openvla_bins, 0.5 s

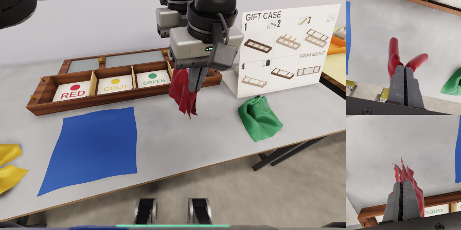R 50 -68 316, -3 53 85, -97 20 -16, 3. L 24 -147 379, 3 69 72, 97 -20 16, 2. Base. Head 0 52. Camera 412, 0 -62 -79

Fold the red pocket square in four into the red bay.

127 128 128 128 128 128 2 127 128 128 128 128 128 2 148 130 169 128 128
